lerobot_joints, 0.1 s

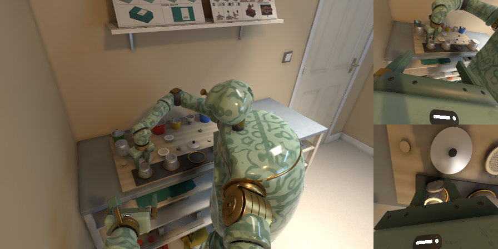R joints 104 37 -102 107 -128 99 -100, 495 -168 910, 11 -9 -99, -63 -77 0, 47. L joints 37 78 -22 128 -57 55 -68, 401 181 1089, 16 -94 -32, -98 -17 2, 110. Torso joints 279. Base. Camera 202 594 1637, 8 -84 -53, -100 -10 0
{"right_j1.pos": 103.7, "right_j2.pos": 36.7, "right_j3.pos": -102.4, "right_j4.pos": 107.4, "right_j5.pos": -128.4, "right_j6.pos": 99.0, "right_j7.pos": -99.6, "right_grip.pos": 43, "left_j1.pos": 36.5, "left_j2.pos": 78.4, "left_j3.pos": -21.5, "left_j4.pos": 128.2, "left_j5.pos": -57.1, "left_j6.pos": 55.3, "left_j7.pos": -68.5, "left_grip.pos": 100, "t1.pos": 279.1, "forward.pos": 0.0, "left.pos": 0.0, "turn_left.pos": 0.0}

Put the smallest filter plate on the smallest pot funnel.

{"right_j1.pos": 104.2, "right_j2.pos": 36.8, "right_j3.pos": -102.3, "right_j4.pos": 107.4, "right_j5.pos": -128.1, "right_j6.pos": 99.4, "right_j7.pos": -99.9, "right_grip.pos": 34, "left_j1.pos": 36.5, "left_j2.pos": 78.4, "left_j3.pos": -21.5, "left_j4.pos": 128.2, "left_j5.pos": -57.1, "left_j6.pos": 55.3, "left_j7.pos": -68.5, "left_grip.pos": 100, "t1.pos": 279.0, "forward.pos": 0.0, "left.pos": 0.0, "turn_left.pos": 0.0}
